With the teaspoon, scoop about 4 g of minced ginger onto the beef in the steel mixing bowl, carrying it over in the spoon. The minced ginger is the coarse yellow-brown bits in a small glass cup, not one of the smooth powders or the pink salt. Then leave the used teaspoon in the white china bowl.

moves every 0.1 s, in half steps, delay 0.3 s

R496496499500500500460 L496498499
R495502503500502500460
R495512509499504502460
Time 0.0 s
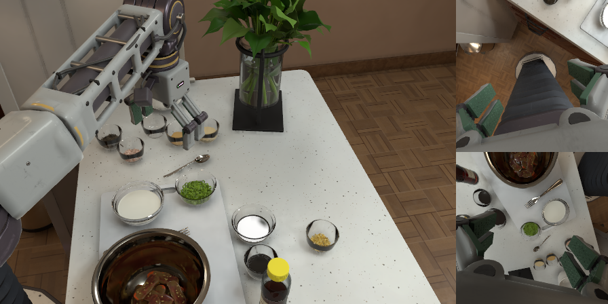C543 R473633407500600500418500557112e432584316 L361625457500600500583500444112e280579516

R495518515498504501460e523544520
R495520515498504501460e523544521
R496520513498506501470e514520517
R495520511498506501500e507490517
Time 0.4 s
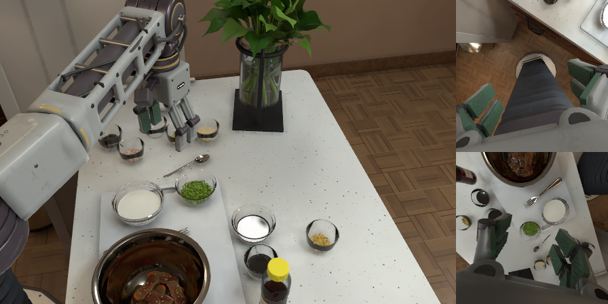C543 R473635409499600500419499558065e433586317 L361625457500600500583500444112e281579516

R494520513499504502500e503468518
R494524519499506502500e501446525
R493530523497508503500e501434538
R492534527497508503500e503436547
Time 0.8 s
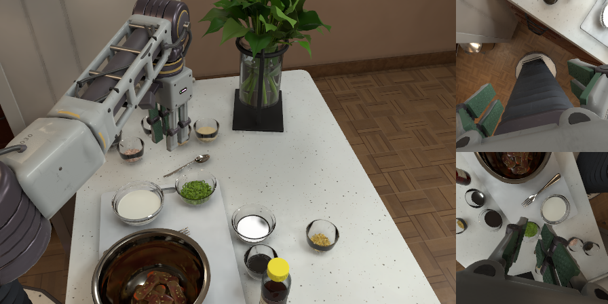C543 R473640413497600497421500561026e436590320 L361625457499600500583501444112e281580516

R493536529497508503500e503442553
R497540532499510504500e507460559
R496546534497512503500
R495546536497512503500
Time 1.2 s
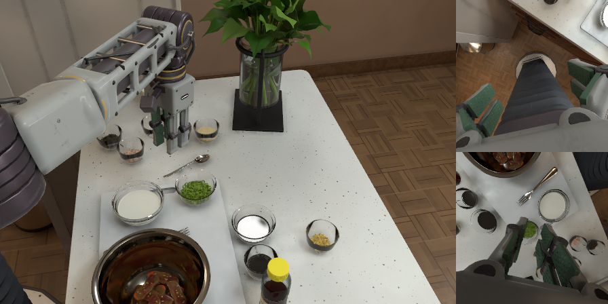C543 R473648418495600495425499566026e436578327 L361625457499600500583500444112e281579516

R494550540496512505500
R493554544496512505500
R493558546496514505500
R494560548496514505500
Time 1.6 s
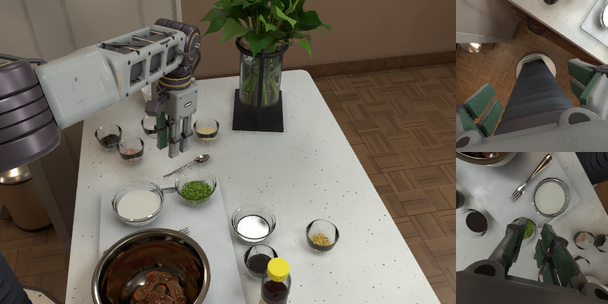C543 R473658427491599492430499572026e439572340 L361625457499600500583501444112e281579515

R495564551496516505500
R495568553496516505500
R494570555494516507500
R493570557494518507500
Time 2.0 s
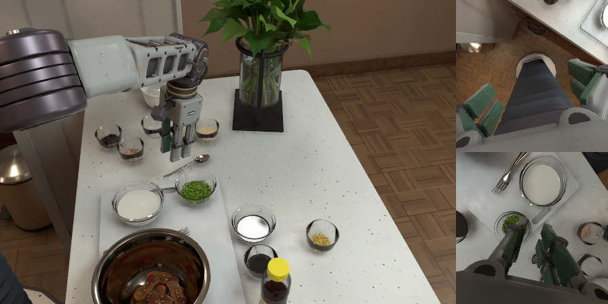C543 R472672437485598489438499578026e442572357 L361625457499600500583500444112e281579515

R494560548496516505500
R494532525
hold
R499492498
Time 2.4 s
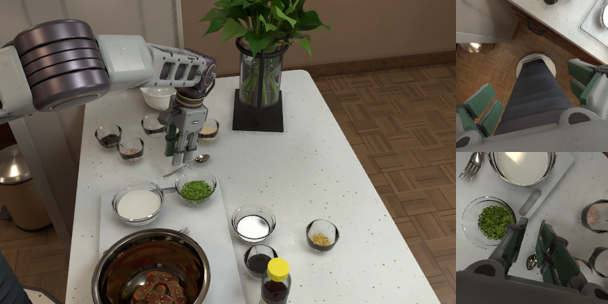C543 R471688450478597486448500586026e444580377 L361625458499600500583500444112e281579515

hold
R497482489
R495452461
R495428434
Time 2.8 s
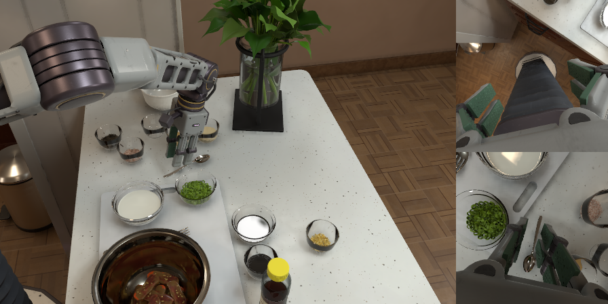C543 R471691452477597487450500586026e444583381 L361625457500600500583500444112e281579515

R493420425e495460419
R491420424500498500500
R492422429
R493428433
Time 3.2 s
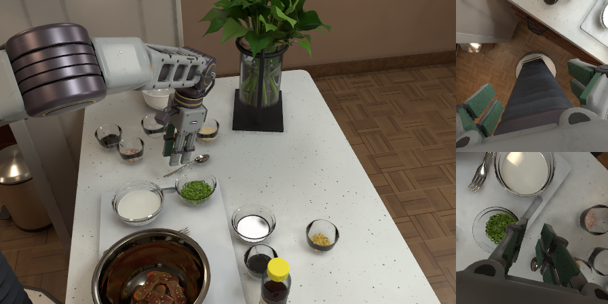C543 R471681442478597488450500587026e444578371 L361625458499600500583500444112e281579515

R496432438e492504429
R495436440e491510433
R492444443496498501500e489510440
R488458448e490514451
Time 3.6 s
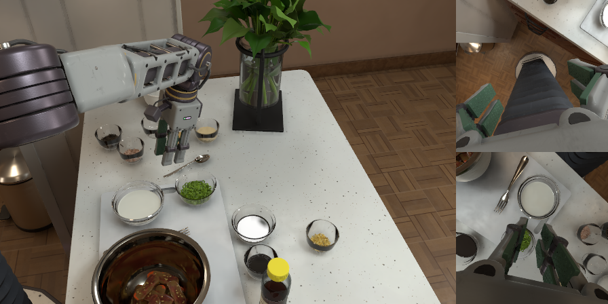C543 R470663426478597488449499586026e441573346 L361625457500600500583500444112e281579516

R485468454e490516455
R482474455e491518460
R480482461e491520462
R481494467498498499500e494522471
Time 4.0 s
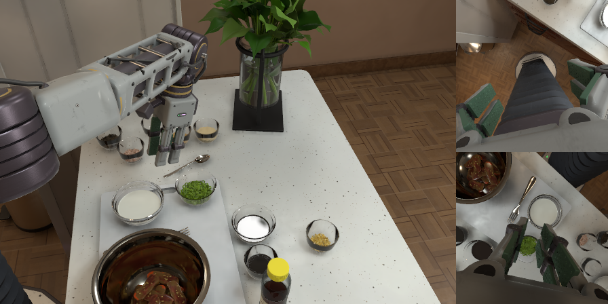C543 R468655416478597488449500586026e439576335 L361625457499600500583500444112e281579516

R479502471e496532472
R479502473e496536472
R476504474
R476504474
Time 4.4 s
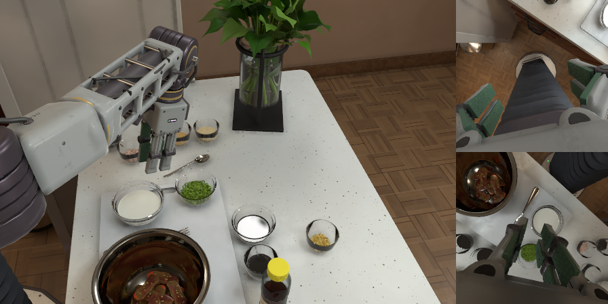C543 R465653408479597487448500586026e436582325 L361625457499600500583500444112e281580516

R475504472
R467510465500498500500
R457516454
R455522449
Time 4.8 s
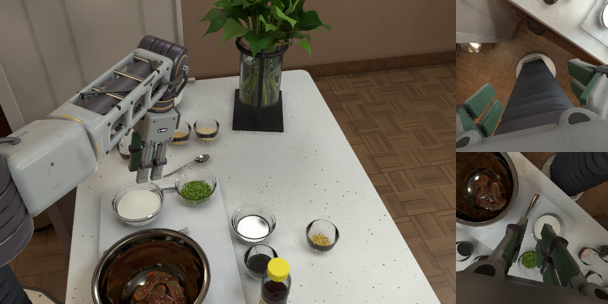C543 R461655403479597487448500586026e434584319 L361625457499600500583500444112e281579516

R460526465
R470532489
R489532522499498502500
R507530548
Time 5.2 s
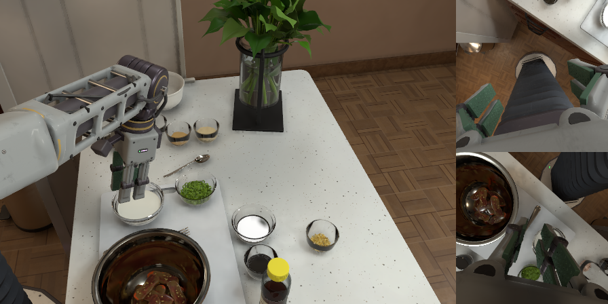C543 R452660394479597487448500585026e426573314 L361625457499600500583500444112e280579516

R512528556500500500500
R510520545
R505512533 L494496498
R505508526
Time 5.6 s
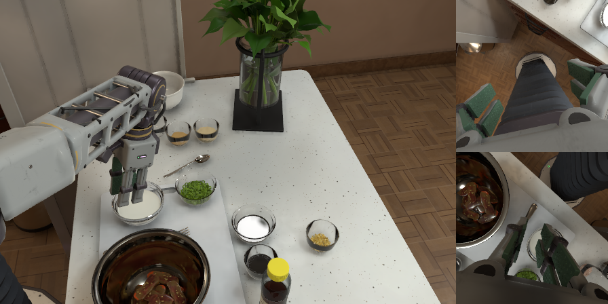C543 R451667400478597486447500585026e431580316 L361625457499600500583500444112e281579516

R505508525
R507510525
R507512527e507610525
R507514533501500498500e506592535
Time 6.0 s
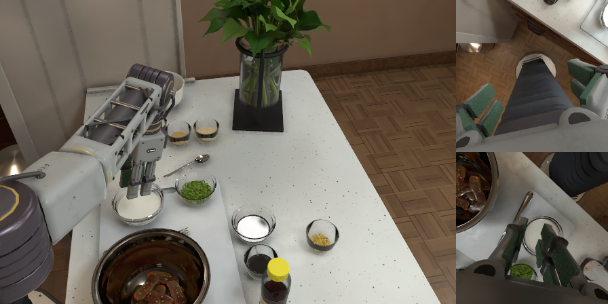C543 R454671408478597486447500585026e437598320 L361624457500600500583500444112e280579516

R508518544e508586550
R510520551e507580561
R511520555
R516526565501498498500
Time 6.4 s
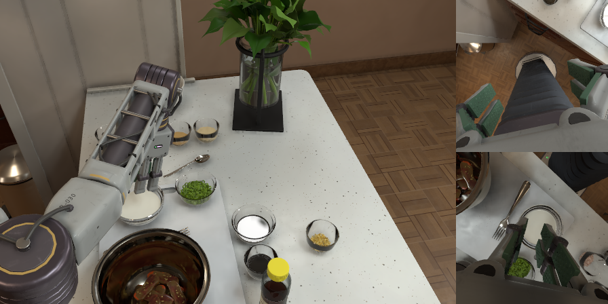C543 R456675414478597487447500585026e439619325 L361625457499600500583500444112e281579516

R520536579
R522540588
R522540592
R526542595
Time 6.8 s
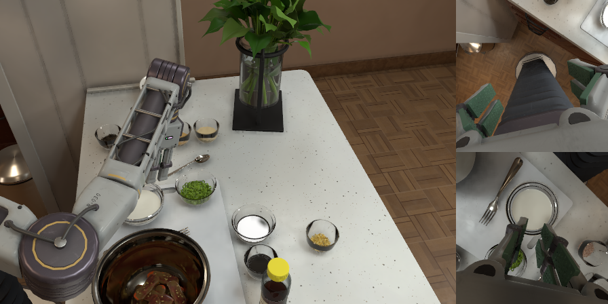C543 R460681428478597486446500584026e440635339 L361625457499600500583500444112e280579516

R524542595
R516528565503498497500
R505508526
R500498500
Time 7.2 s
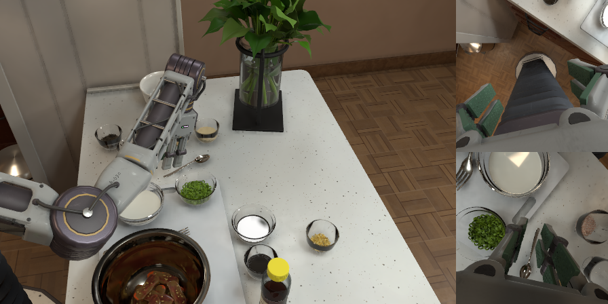C543 R466691448477596485446500584026e439645361 L361625458499600500583501444112e281579516

hold
hold
hold
R498496501
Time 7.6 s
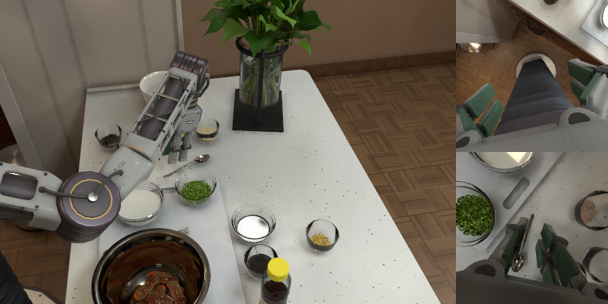C543 R468693454479597486446500584026e438646370 L361624457499600500583500444112e281579515

hold
R496494499
hold
hold
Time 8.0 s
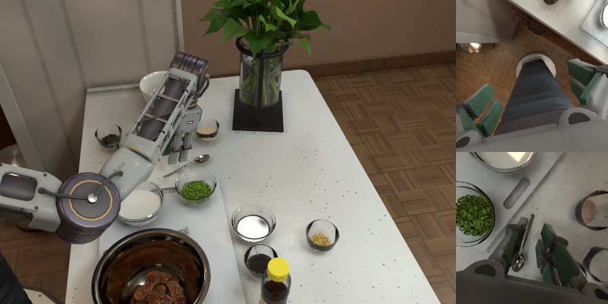C543 R468693454479597487446500584026e438646370 L361625458499600500583500444112e281579515

hold
hold
Re509484505
Re515472500
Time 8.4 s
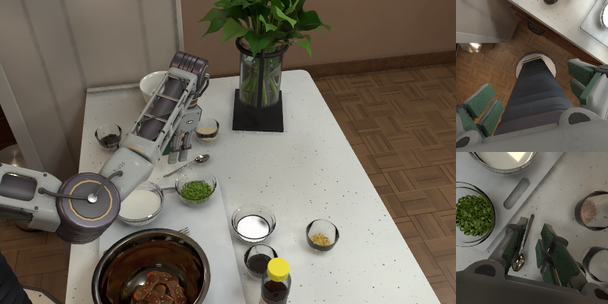C543 R468693454479597487446500584026e438646370 L361625457499600500583500444112e281579515

Re516468501
R496496499e514470502
Re512472502
R496496499500500500500e511472503
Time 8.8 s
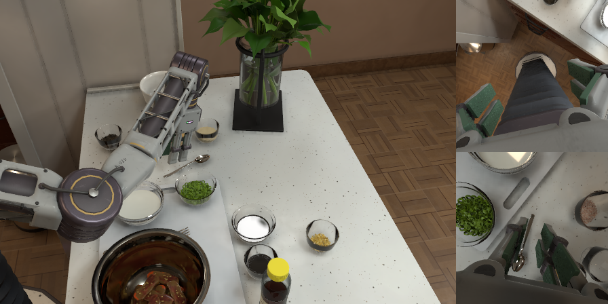C543 R468693454479597486446500584026e440643369 L361625458499600500583500444112e281579515

Re511472505
Re509472505
Re508472507
Re508474507
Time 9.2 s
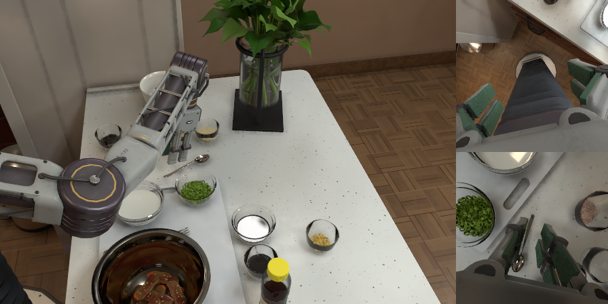C543 R468693454479597486446500584026e443637368 L361625457499600500583500444112e281579515

Re508474509
R496496499e507476511
Re506474508
Re505476510
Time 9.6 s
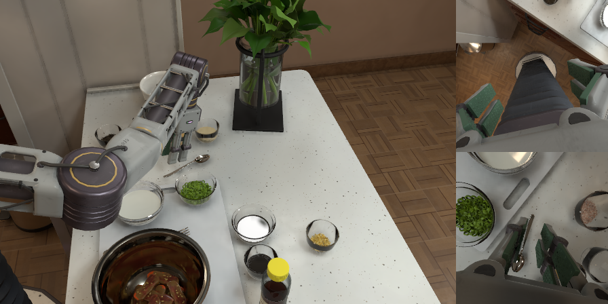C543 R468693454479597486446500584026e445630367 L361625457499600500583500444112e281579515

Re505476510
Re505476512
hold
R498494499500500500500
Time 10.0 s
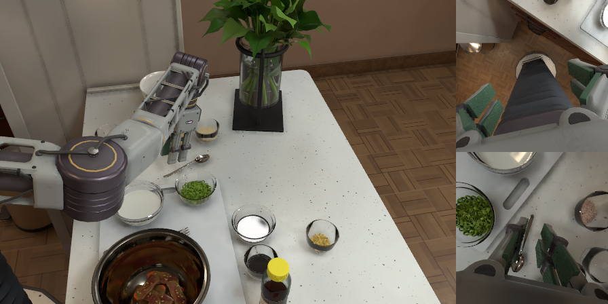C543 R468693454479597486446500584026e447624367 L361624457499600500583500444112e281579515

hold
R496498499
hold
hold
R497514495500502500500
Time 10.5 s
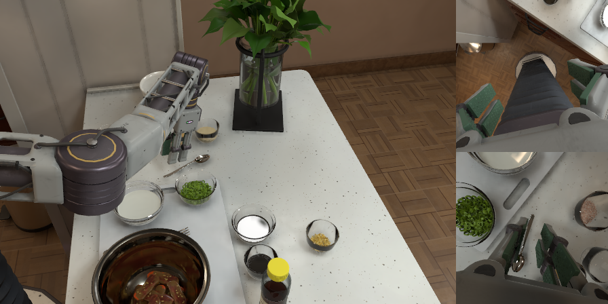C543 R468693454479597486446500584026e447621368 L361625457499600500583500444112e281579515

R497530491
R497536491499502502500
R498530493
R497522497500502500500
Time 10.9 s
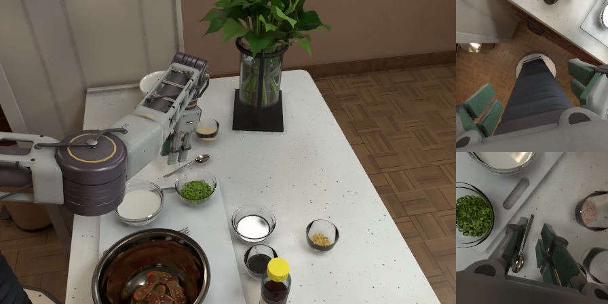C543 R468695454479597486446500584026e447622368 L361624458499600500583500444112e281579515

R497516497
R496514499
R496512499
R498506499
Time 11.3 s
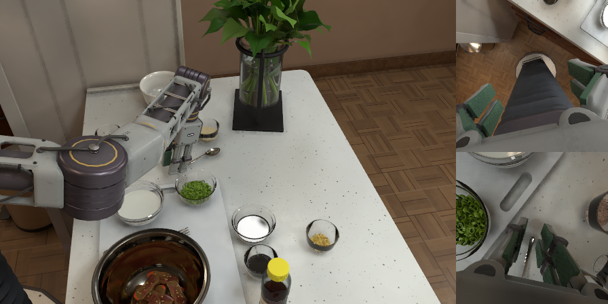C543 R468702453477596486448500585026e447624368 L361625458499600500583500444112e281579516

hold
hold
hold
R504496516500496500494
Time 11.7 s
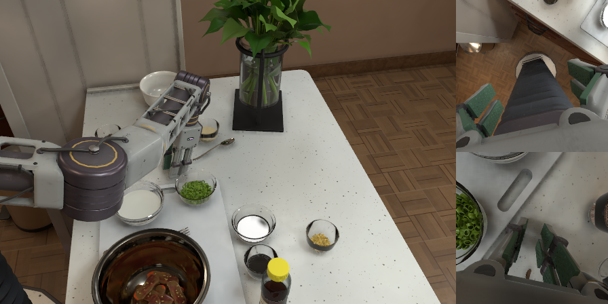C543 R468704452478597486448500585026e446625368 L361624457500600500583500444112e281579516

R512488531500494500500e496498547
R526488539500494500497e493498558
R537492536500494500496e489502566
R541496531
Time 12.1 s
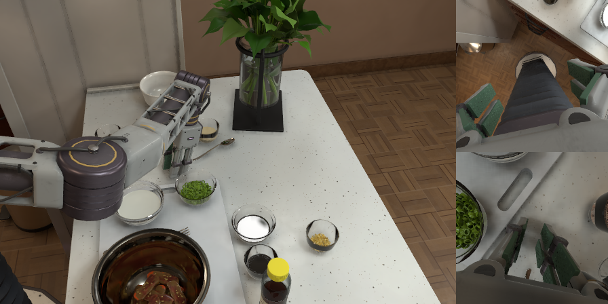C543 R468704453478597486447500585025e446626370 L361624457500600500583500444112e281579515

R540498527501496498500
R534498520501494498500
R525498514501494498500
R518498503501492498500
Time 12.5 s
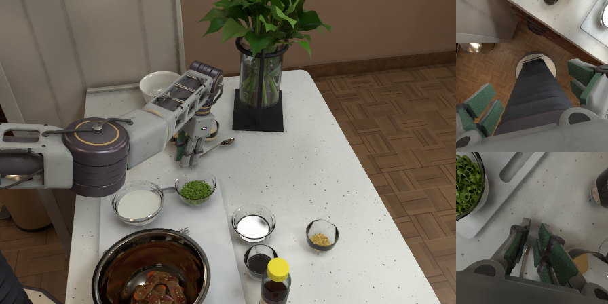C543 R476704461477596485444500583016e445625382 L361625458499600500583500444112e281579515

R512498493501488498500
R510496488501488498500
R507496492501490498500
R506496500501492498500
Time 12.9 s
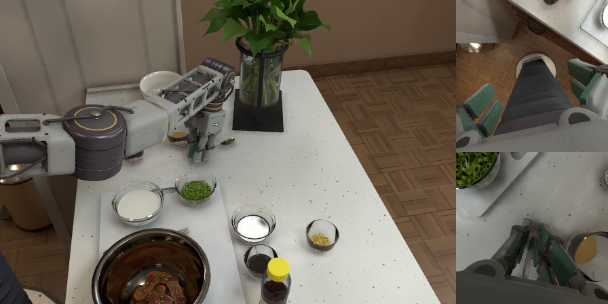C543 R483704465478596484440500580016e442626390 L361625458499600500583500444112e281579515

R507496506500494500500
R506496508500496500500
R504498507
R501500504
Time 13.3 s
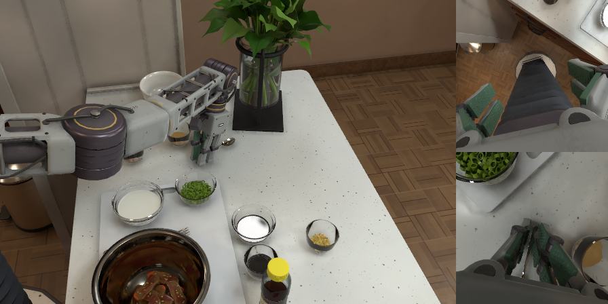C543 R486704463481597483434500575016e442626391 L361624457499600500583500444112e281579515

hold
hold
hold
hold
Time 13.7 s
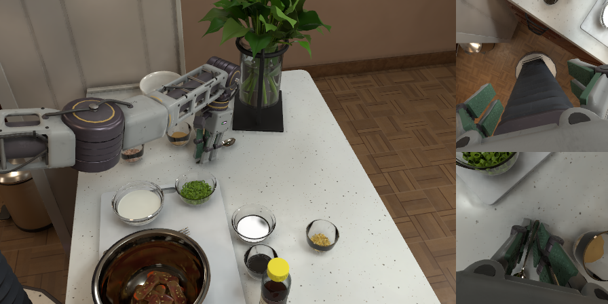C543 R487704465481596482432500574016e440626395 L361625458500600500583500444112e281579515

R501498502
R505496504
R503496503
hold
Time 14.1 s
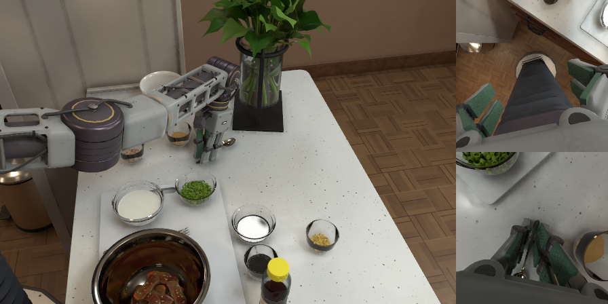C543 R487704465481597482432500574016e440626395 L361624457500600500583500444112e281579515

R496498499
R495498496500500500484
hold
hold
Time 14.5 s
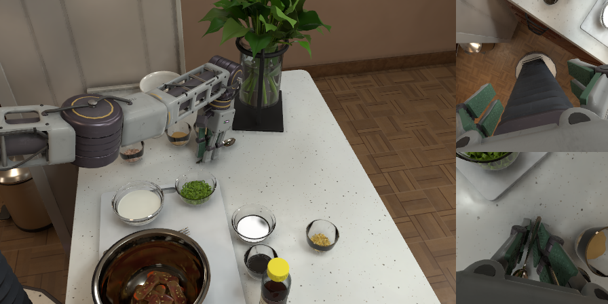C543 R489704466481597482432500574016e439626398 L361625458499600500583500444112e281579515

R496496499
hold
hold
hold
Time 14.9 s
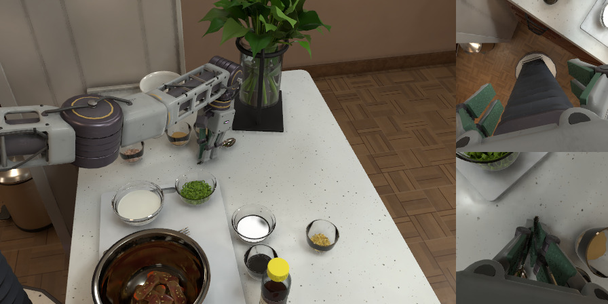C543 R489705466481596482432500574006e439626398 L361625457499600500583500444112e281579515

hold
R495496496
R493494496
hold
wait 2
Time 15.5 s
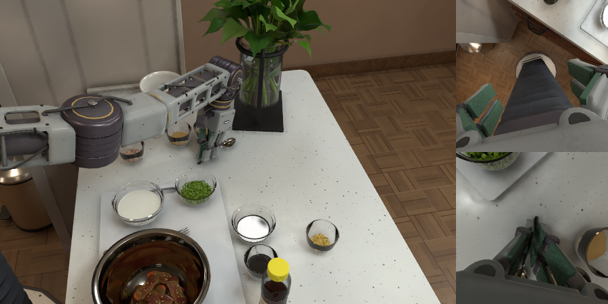C543 R488705466480596482432500574006e439626398 L361625458499600500583500444112e281579515

R497482489
R499466477
R498450460
R493442448
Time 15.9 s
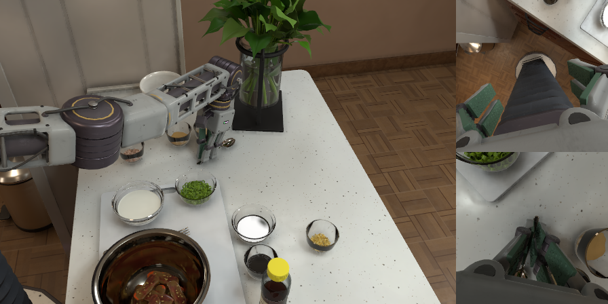C543 R488704466480596482432500574006e440626397 L361625458499600500583500444112e281579515

R498444443498492499500e520472446
R515448442492480500500
R527452445487470500500
R531454447486466498500
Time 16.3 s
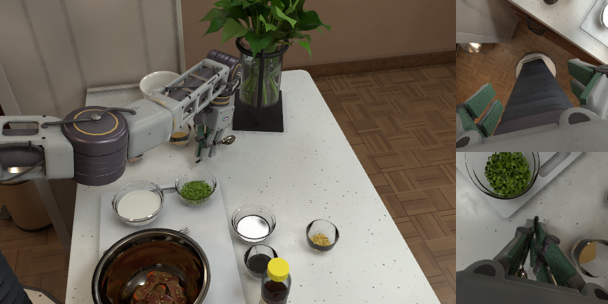C543 R488694457482597483432500573006e445622384 L361625457499600500583500444112e281579515

R533458445486466498500
R536458444486466498500
R536464448489466497500
R542472452489466497500
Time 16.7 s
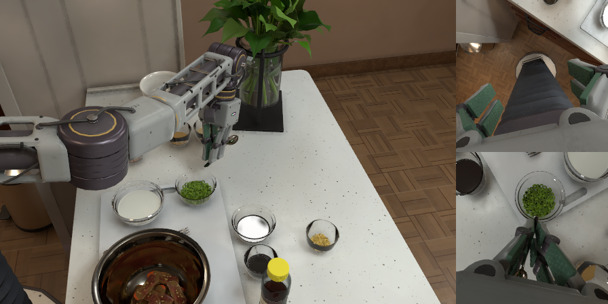C543 R494685445488595471417506556006e447617377 L361625458499600500583500444112e281579515

R545482455486466498500
R546486457486466498500
R548488460487468496500
R550488459489468497500e499488498
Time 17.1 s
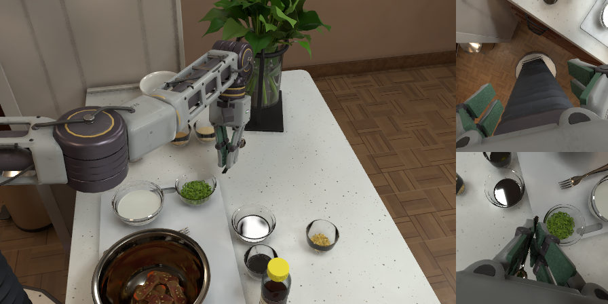C543 R503679433497592461406511532006e448614373 L361624457499600500583500444112e281579515

R548488458489466497500
R549486456489466497500
R548488458489466497500
R550488459489466497500
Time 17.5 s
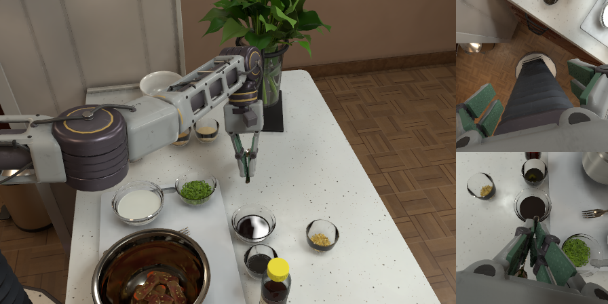C543 R515677424509588453401514507006e448612372 L361625458499600500583500444112e281579516

R548488460489466497500
R548488460489466497500
R549488461489466497500
R548488460489466497500
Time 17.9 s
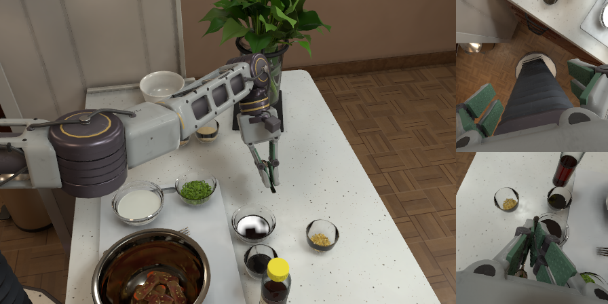C543 R526675415523583450403515480006e449610367 L361625457499600500583500444112e281579516

R548488460489466497500
R548488458489466497500e499490477
R548488460489466497500
R549486461489466495500
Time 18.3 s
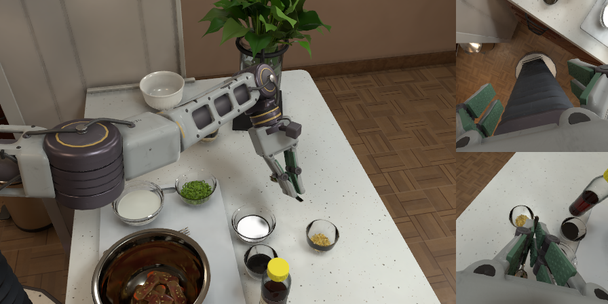C543 R537674406538578450412514455006e449610362 L361625458499600500583500444112e280579516

R548490460489466497500
R549490461489466497500
R550494467489466497500
R551500478489466497500
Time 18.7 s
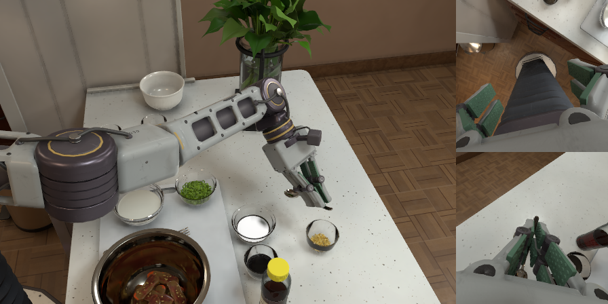C543 R549672397551573455426510433006e448608355 L361625457500600500583500444112e280579516

R553508484489466497500
R555514491489466497500
R541510496492474498500
R515502498
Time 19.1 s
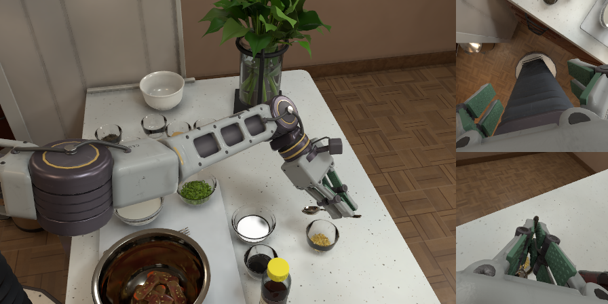C543 R560672391563568463446504416006e448609350 L361624457500600500583500444112e280579516

R498496499501496498500
R494494500
hold
hold
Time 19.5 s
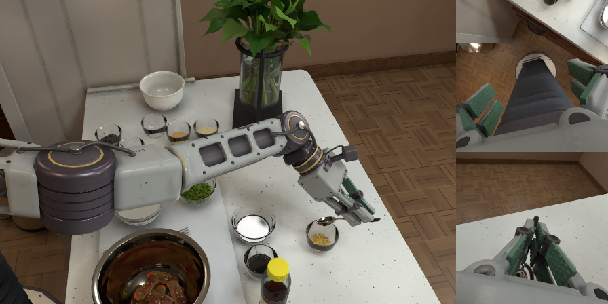C543 R568675390569566469459500409006e448610351 L361625458499600500583500444112e280579516

hold
R498496501
R498496501
hold
hold
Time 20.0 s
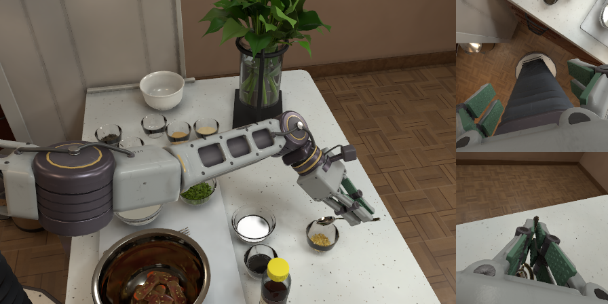C543 R568675390569566469459500409006e448610351 L361625457500600500583500444112e280579516

R494496500494498486500
R493496502490494472500
R491498503488492465500
R489502501488494465500
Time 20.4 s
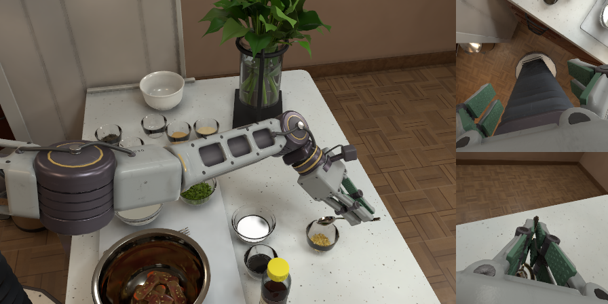C543 R568675390569566469459500409006e448610351 L361625457499600500583500444112e280579516

R489506503488494465500
R489512503489494467500
R486524504491494474500e505520526
R486532504493496481500e503518532
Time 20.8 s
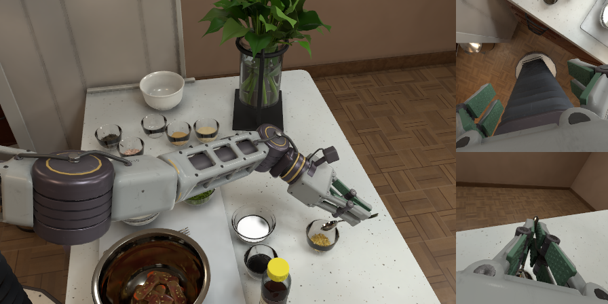C543 R567676390585542467464501407006e447613348 L361624457499600500583500444112e280579516

R491528502495498488500
R496522499499500498500
R499518498503500509500
R501512496505500518500
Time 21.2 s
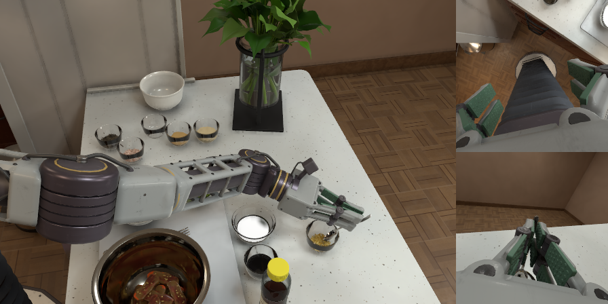C543 R565681391591525468467500406006e447616351 L361625457499600500583501444112e280580516

R503508497508500523500
R501508496507500525500
R499506498508500523500
R496504501507500519500
